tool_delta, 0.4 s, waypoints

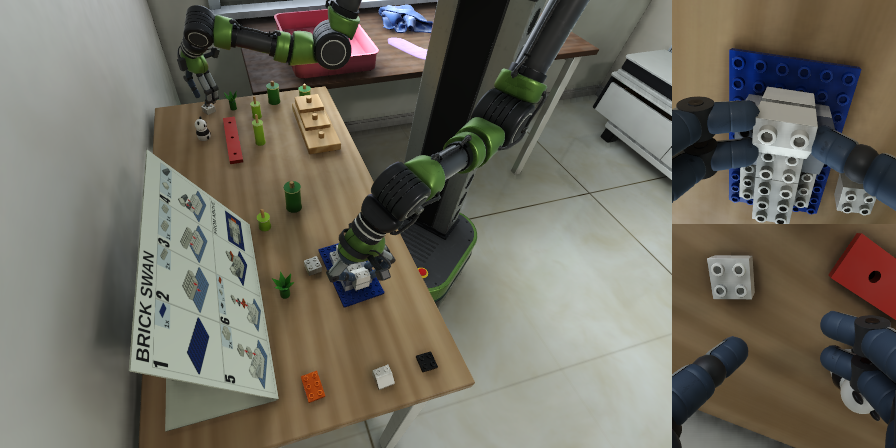R -395 631 1045, 0 100 0, 79 0 -61, 43, tips 0 -31 145, 12 30 147, -12 30 147. L 67 659 420, 7 100 4, -92 8 -40, 25, tips 0 21 128, 12 -21 131, -12 -21 130. Base. Camera 1464, 2 76 65, 100 -2 0

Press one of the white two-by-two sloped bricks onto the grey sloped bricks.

R500500500500500500501t500500500m500500500 L500499512501500500485t500487494i500513494m500512495 B500500500
